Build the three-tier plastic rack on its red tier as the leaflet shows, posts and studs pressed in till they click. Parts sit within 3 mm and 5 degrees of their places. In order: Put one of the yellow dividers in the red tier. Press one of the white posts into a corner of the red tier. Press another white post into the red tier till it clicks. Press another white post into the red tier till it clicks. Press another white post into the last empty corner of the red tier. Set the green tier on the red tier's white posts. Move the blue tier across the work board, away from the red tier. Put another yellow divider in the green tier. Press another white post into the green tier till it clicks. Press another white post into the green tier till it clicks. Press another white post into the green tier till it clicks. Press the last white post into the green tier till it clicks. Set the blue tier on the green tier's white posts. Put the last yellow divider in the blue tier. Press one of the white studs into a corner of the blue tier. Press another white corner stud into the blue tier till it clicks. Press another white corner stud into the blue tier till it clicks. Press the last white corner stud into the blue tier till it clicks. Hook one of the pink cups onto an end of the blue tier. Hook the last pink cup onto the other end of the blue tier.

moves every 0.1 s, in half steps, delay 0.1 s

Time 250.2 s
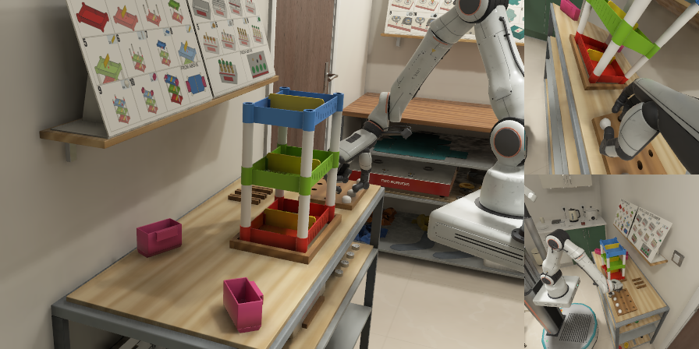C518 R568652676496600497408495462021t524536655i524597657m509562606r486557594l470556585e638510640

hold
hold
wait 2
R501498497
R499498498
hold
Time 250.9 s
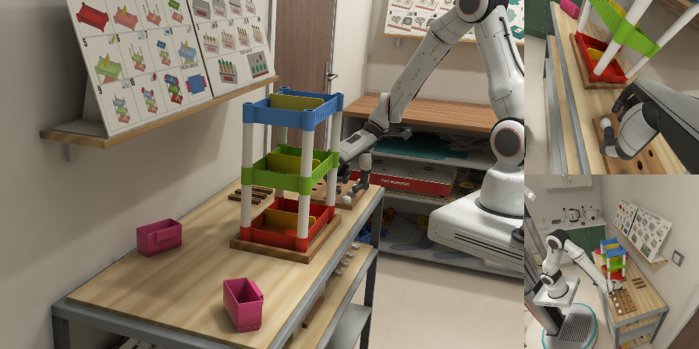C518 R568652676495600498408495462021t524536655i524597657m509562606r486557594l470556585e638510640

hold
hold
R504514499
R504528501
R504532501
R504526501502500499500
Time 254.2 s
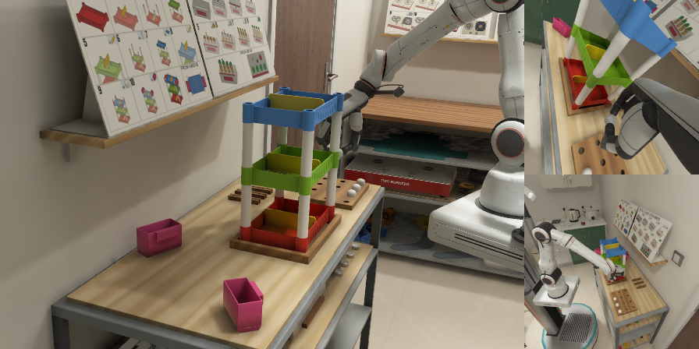C518 R557618669496600500407496462009t524544654i526586656m509563590r486559580l469559573e648502621

R473394488
R474394490
R471392488
R470394486
R466398479
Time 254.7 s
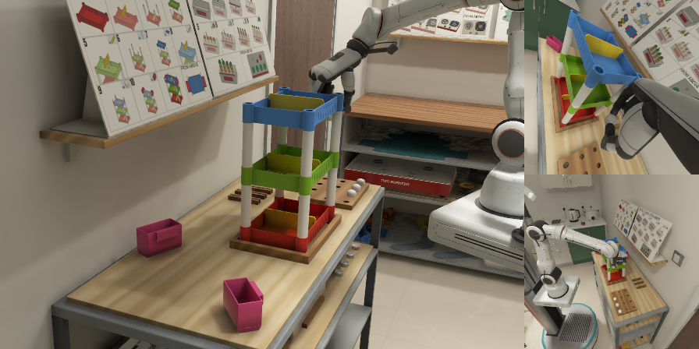C518 R549588666495600499407496462010t524544654i526586656m509564589r486560580l469559573e653501614

R460404469
R451416453t502519492i503482491r499501499l500500499
R444436438t503520491i503481490
R438452425t503519492i503482491
R436468420t502515494i503485493m500500499r500501499
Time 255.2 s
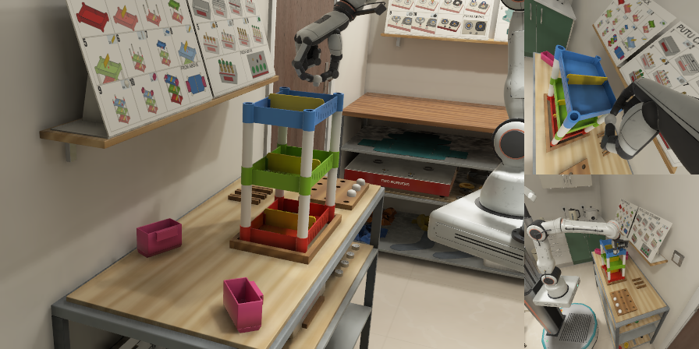C518 R537564655496600499407496462010t524544654i525586656m509564589r485561579l468559572e652501613

R433478417t502518493i503483492r500501500
R434488414t502520491i503482490
R434494412t502521491i503481490
R436498411i504481490m500500501
R436502413
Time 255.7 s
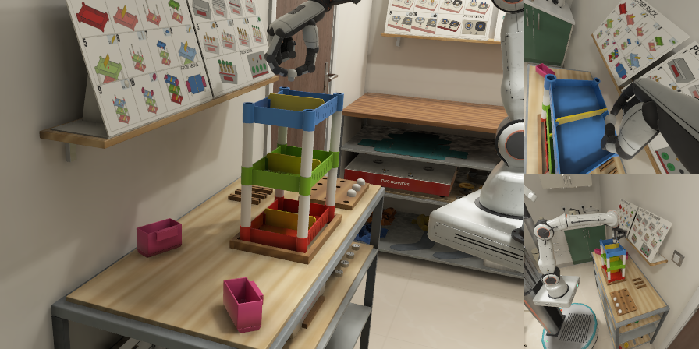C518 R518559632497600499407497462010t524544654i525586656m509564588r486561579l468559572e645502613

R436504413
R439508415499500503500
R443512422
R454514435
R465514450
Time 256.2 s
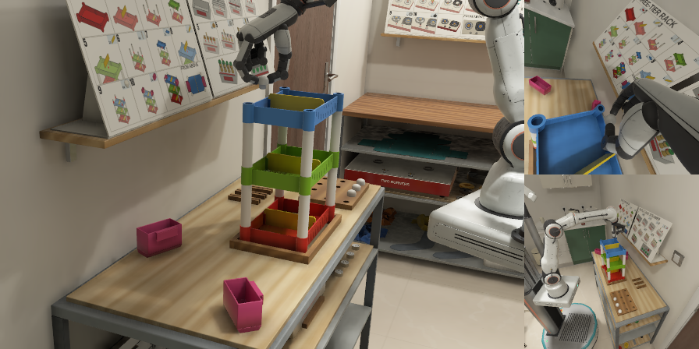C518 R500561609497600499407497463010t524544654i526586656m509564589r486561579l468559572e632505611

R480514471
R492518488
R501516497
hold
hold
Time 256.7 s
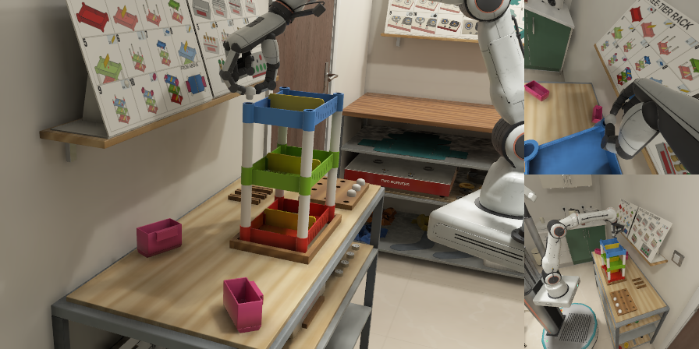C518 R494565601496600498407496462010t524544654i526586656m509564589r486561579l468559572e628507610

hold
hold
R503498501
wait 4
R504498501
hold
hold
R501500502t504521491
R498504501
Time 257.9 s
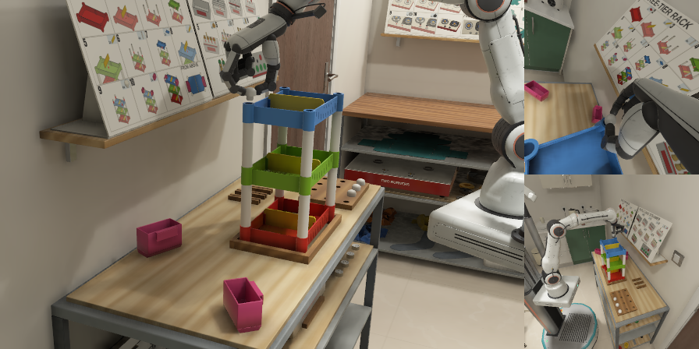C518 R494565601496600498407495462010t524544654i526586656m509564589r486561579l468559572e628507610

R500506500
R502506499
R504508501
R504510501
R503506501
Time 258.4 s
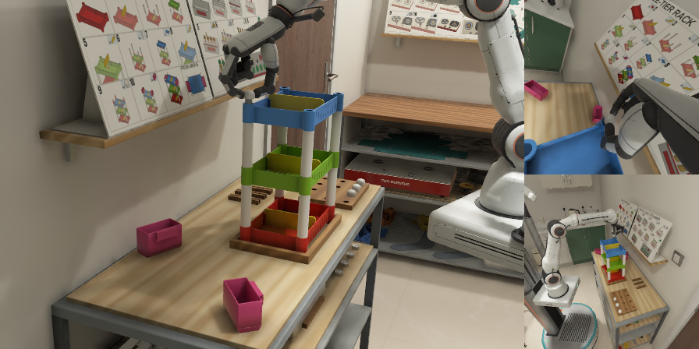C518 R493568601496600498407495462010t525544654i526586656m509564589r486561579l468559572e628507610

hold
hold
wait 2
R504504499
R504510499
R503516501
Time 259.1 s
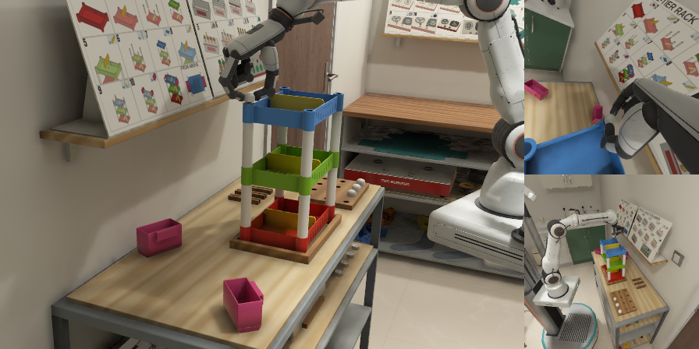C518 R493569602496600498407495462010t525544654i526586656m509564589r486561579l468559572e628507610

R504518501
R504524501
R503528501
Rt502520492i503480490
hold
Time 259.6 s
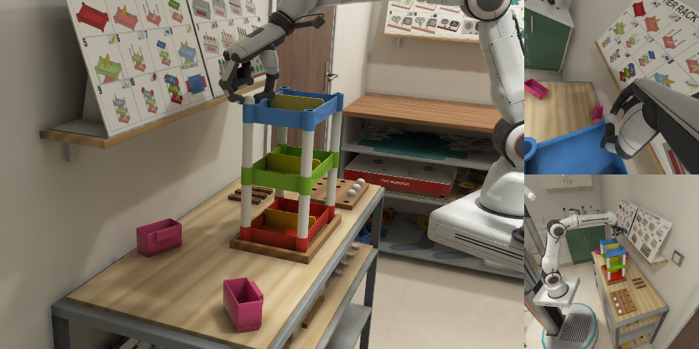C518 R493571602495600498407494463010t525544653i526586656m509564589r486561579l468559572e628507610

R504514501
R504504499
R504502499
hold
hold
